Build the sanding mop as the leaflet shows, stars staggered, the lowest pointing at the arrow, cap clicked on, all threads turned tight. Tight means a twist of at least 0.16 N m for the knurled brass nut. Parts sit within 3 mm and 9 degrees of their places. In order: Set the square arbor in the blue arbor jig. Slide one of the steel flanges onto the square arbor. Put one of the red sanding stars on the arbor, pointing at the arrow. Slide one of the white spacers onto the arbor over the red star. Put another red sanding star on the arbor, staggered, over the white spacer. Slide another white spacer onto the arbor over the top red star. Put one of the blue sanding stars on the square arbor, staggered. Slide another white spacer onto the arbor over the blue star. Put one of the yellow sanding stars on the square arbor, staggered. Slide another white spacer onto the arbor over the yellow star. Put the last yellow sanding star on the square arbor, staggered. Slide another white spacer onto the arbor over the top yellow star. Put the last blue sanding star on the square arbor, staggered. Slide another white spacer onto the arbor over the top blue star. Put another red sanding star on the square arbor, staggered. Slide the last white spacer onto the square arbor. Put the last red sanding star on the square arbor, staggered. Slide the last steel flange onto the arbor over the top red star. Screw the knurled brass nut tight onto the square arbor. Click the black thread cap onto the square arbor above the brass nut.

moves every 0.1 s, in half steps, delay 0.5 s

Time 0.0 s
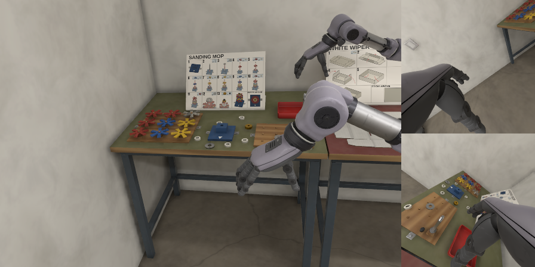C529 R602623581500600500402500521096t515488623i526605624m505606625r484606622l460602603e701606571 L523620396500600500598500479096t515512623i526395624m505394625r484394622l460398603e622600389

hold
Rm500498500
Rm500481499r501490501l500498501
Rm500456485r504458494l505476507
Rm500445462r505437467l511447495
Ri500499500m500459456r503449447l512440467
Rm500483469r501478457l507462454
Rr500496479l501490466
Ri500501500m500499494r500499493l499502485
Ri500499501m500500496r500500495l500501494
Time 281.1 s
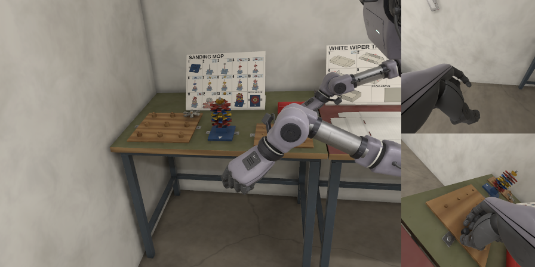C529 R593675556500600500400500495019t515530625i522564626m505565625r489540566l473538559e689596540 L509637421494593535595494532036t515489624i524418626m505457574r489460566l473462559e613618401

Rt502519493i499491496m500494496r500500497l500500498
Rt502520493
R500498500t502518494m500493497r500500497l500500497
R500484500i499491497r500500497
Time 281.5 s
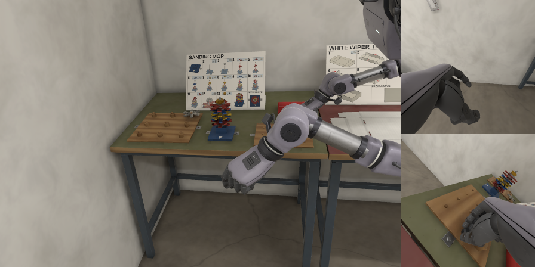C529 R593675556500600500400500495011t515534626i521559626m505560626r489540566l473538559e689596540 L509637421494593535595494532036t515489624i524418626m505457574r489460566l473462559e613618401

R495468498m500492496l500500498
R473460499i499490497r500500497l500500498
R445456498t502518494m500491496r500501497l500500498
R410450500l500501498
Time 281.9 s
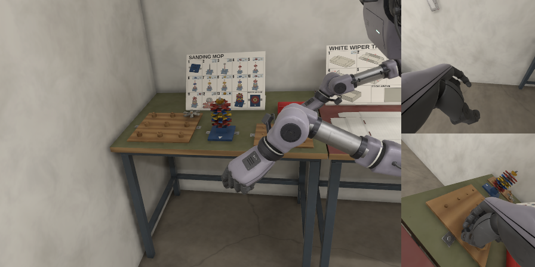C529 R593675556500600500400500495009t515536624i521559625m505560625r489540563l473538558e689596540 L509637421494593535595494532036t515489624i524418626m505457574r489460566l473462559e613618401

R389446500t502519493r500501498l500501498
R377442503t502520492i499489496m500491496r500501498l500501498
R372440508l500501498
R375438513t503522492i499488496m500490496r500501499
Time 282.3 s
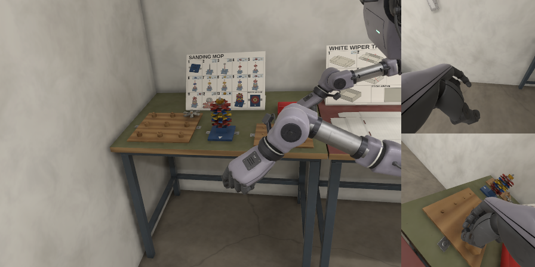C529 R590669556501600500400501495008t515536624i521559625m505560625r489540560l473538555e689595541 L510637421494593535595494532036t515489624i524418626m505457574r489460566l473462559e613618401

R377438519m500489495r500502499l500501499
R375438524t503522491l500501499
R379440527i499487495
R381440532
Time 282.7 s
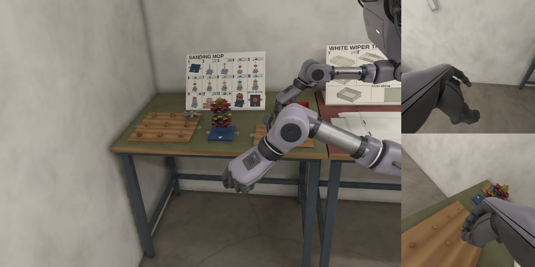C529 R567658556500600500400500495008t515536624i521559626m505560625r488541557l473539552e672608539 L509637421494593535595494532036t515489624i524418626m505457574r489460566l473462559e613618402

R382440538
R382440545
R387442547
R405452541
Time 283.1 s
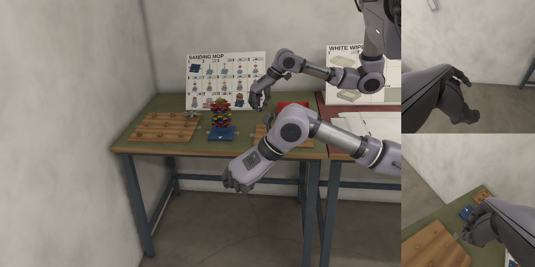C529 R541645560501600499400501495008t515536624i521559626m505560625r488543556l472540551e643618540 L509637421494593535595495532036t515489624i524418626m505457574r489460566l473462559e613618402

R426466535503502501500
R453494523
R475516513
R493520505
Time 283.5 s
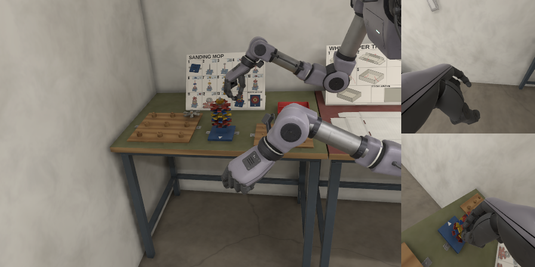C529 R517633569501600499400501495008t515536624i521558626m505560625r488543556l472540551e614616545 L509637421494593535595495532036t515489624i524418626m505457574r489460566l473462559e613618402

hold
hold
hold
R503508497
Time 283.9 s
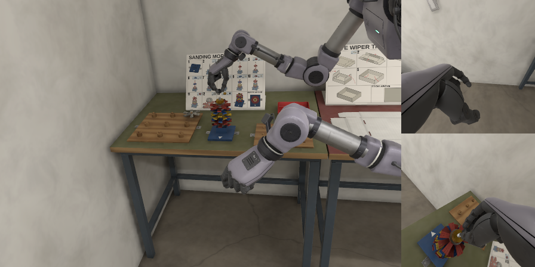C529 R503628575501600500400501495008t515536624i521558626m505560625r488543556l472540551e596609550 L509636421494593535595494532036t515489624i524418626m505457574r489460566l473462559e613618401

R504514494
R503516497
R501514497
R500512500
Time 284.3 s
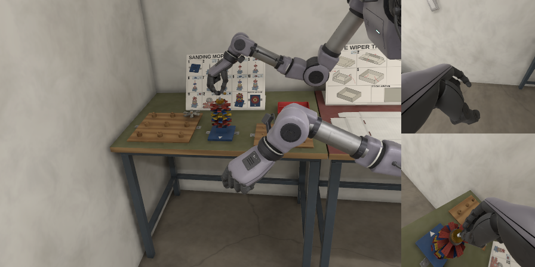C529 R502630575500600500400500495008t515536624i521558626m505560625r488543556l472540551e596609549 L509637421494593535595494532036t515489624i524418626m505457574r489460566l473462559e613618401

R500510500
R500506500
hold
hold
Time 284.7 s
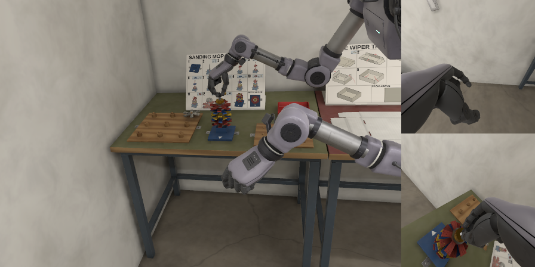C529 R503632575501600500400501495008t515536624i521558626m505560625r488543556l472540551e597610549 L510637421494593535595494532036t515489624i524418626m505457574r489460566l473462559e613618401

R500506500t504525489i499486494m500487493
R500512500t505528487i499484493m500485492
R500514500t505529487
R502514499
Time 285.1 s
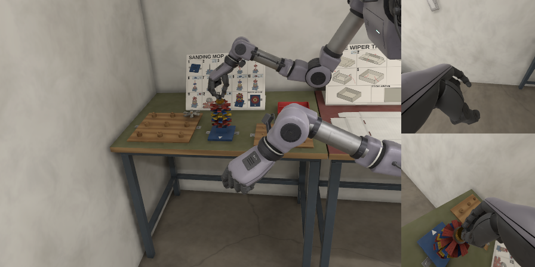C529 R503634575500600500400500495008t515536624i521558626m505560625r488543556l472540551e598610548 L509637421494593535595494532036t515489624i524418626m505457574r489460566l473462559e613618401

R504514498m500486494
hold
hold
R504500498
R504490498
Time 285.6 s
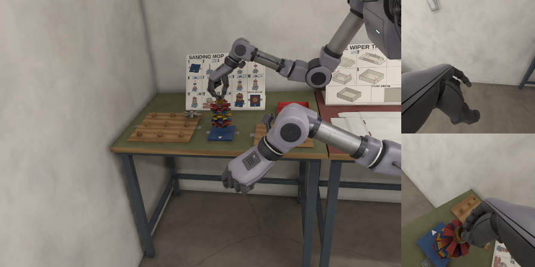C529 R503635575500600500400500495007t515536624i521557625m505559624r488543556l472540551e598610548 L509637421494593535595494532036t515489624i524418626m505457574r489460566l473462559e613618401

R502488499
R498490501
Rt504531486
hold
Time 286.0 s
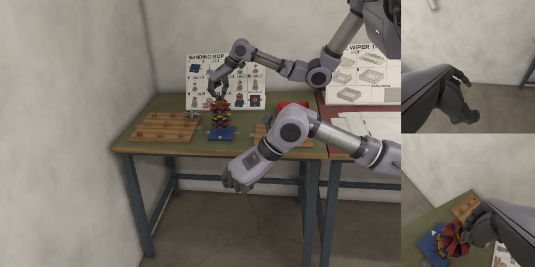C529 R503635575500600501400500495007t515536624i521557625m505559624r488543556l472540551e598610548 L509637421494593535595494532036t515489624i524418626m505457574r489460566l473462559e613618401

hold
R498502501
R498508501
hold
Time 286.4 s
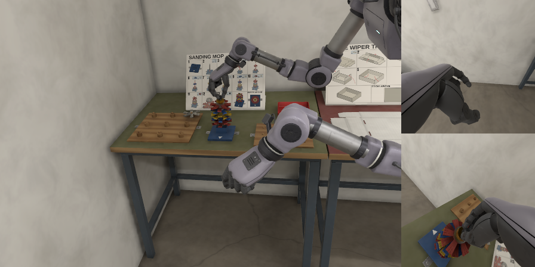C529 R503634574501600500400501495007t515536624i521557625m505559625r488543556l472540551e598610548 L510637421494593535595494532036t515489624i524418626m505457574r489460566l473462559e613618401

hold
hold
hold
hold
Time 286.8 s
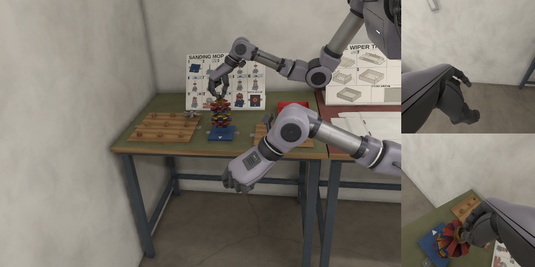C529 R503635575500600500400500495007t515536624i521557625m505559625r488543556l472540551e598610548 L510637421494593535595494532036t515489624i524418626m505457574r489460566l473462559e613618401

R502504499
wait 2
R499502498t502516495i499493498m500493497
Rt501500500i500499500m500499500
Rt500499500i500501500m500501500
R502502499
Rt500501500i500501500m500501500
R502500499t500500499i500501500m500501500
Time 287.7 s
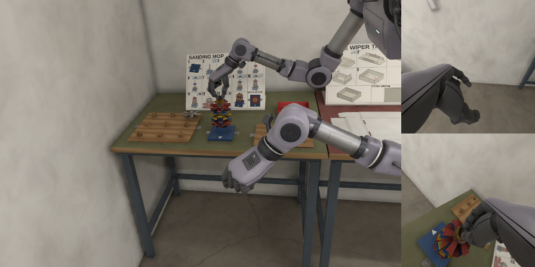C529 R503635575500600500400500495007t515536624i521557625m505559625r488543556l472540551e598610548 L509637421494593535595494532036t515489624i524418626m505457574r489460566l473462559e613618401

Rt500496500i500505500m500505500
R500498500t500491499i501510500m500510500r500498504l500499504
R500486500t500489500i501512500m500513500r500497506l501497505
R500470500t500489500i501512500m500511500r500498507l501498506
R506460493t500490500i501510500m500510500r500499506l500499505
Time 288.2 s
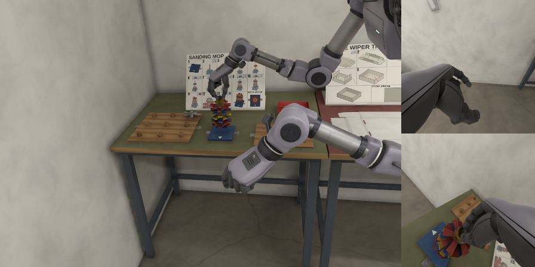C529 R503635574500600500400500495012t515533625i522559625m505561625r488543556l472540551e598610548 L509637421494593535595494532036t515489624i524418626m505457574r489460566l473462559e613618401

R517456484t500490500i501510500m500509500
R538456468t500490500i501509500m500509500r500499503l500500502
R558458453m500505500
R567458444m500502500r500500501
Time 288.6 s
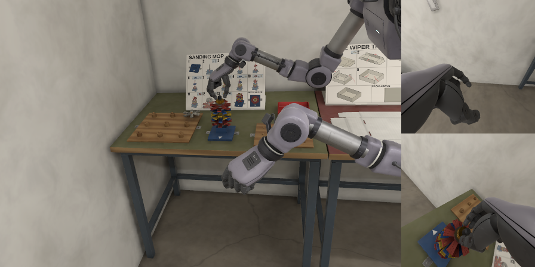C529 R503634574501600500400501495029t515526624i522568625m505571625r488541559l473539554e598610548 L510637421494593535595494532036t515489624i524418626m505457574r489460566l473462559e613618401

R567458444
R553466455
R537476469
R517488484
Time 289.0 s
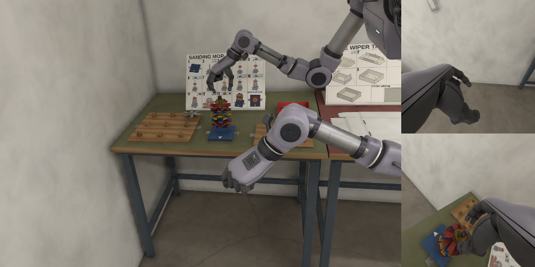C529 R507625571500600501400500495054t515513624i524581625m505583625r489540565l473538559e599611547 L509637421494593535595494532036t515489624i524418626m505457574r489460566l473462559e613618401

R507494495
hold
hold
hold
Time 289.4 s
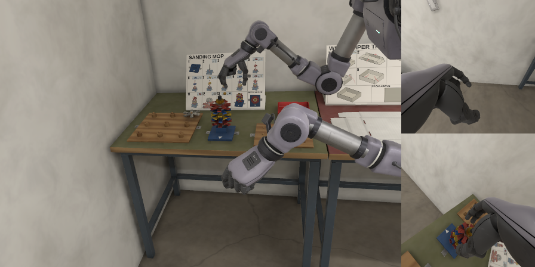C529 R520617560500600501400500496060t515510625i524584625m505585625r489540566l473538559e605615538 L510637421494593535595494532036t515489624i524418626m505457574r489460566l473462559e613618401

hold
hold
hold
hold
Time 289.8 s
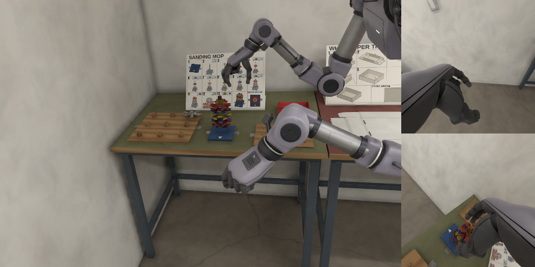C529 R522615558500600501400500495060t515510624i524584625m505585625r489540566l473538559e605615536 L509637421494593535595494532036t515489624i524418626m505457574r489460566l473462559e613618401

hold
hold
hold
hold
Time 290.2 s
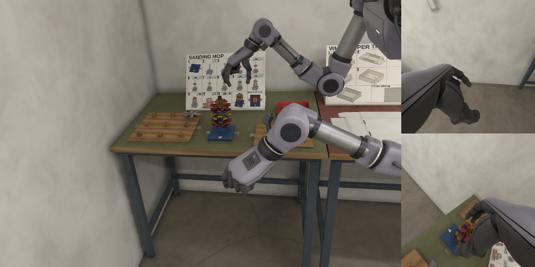C529 R522615558500600500400500495060t515510625i524584625m505585625r489540566l473538559e605615536 L509637421494593535595494532036t515489624i524418626m505457574r489460566l473462559e613618401

hold
hold
hold
hold
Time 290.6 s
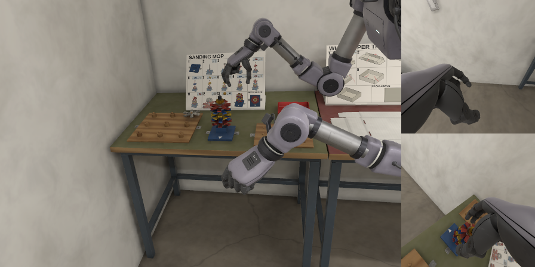C529 R522615558500600500400500495060t515510624i524584625m505585625r489540566l473538559e605615536 L509637421494593535595494532036t515489624i524418626m505457574r489460566l473462559e613618401

done
